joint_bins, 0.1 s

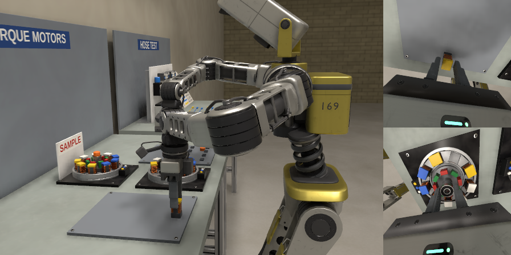R joints 98 20 -104 100 -85 78 -13, 412 -36 90, 0 0 -100, 100 2 0, 30. L joints 73 70 -86 128 -103 83 -121, 330 263 46, 0 0 -100, 1 -100 0, 33. Torso joints 439. Base. Camera 116 1102 422, 19 -96 -21, -98 -19 -2

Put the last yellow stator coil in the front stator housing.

127 128 127 127 127 127 128 2 128 128 128 127 127 128 127 0 128 128 128 128
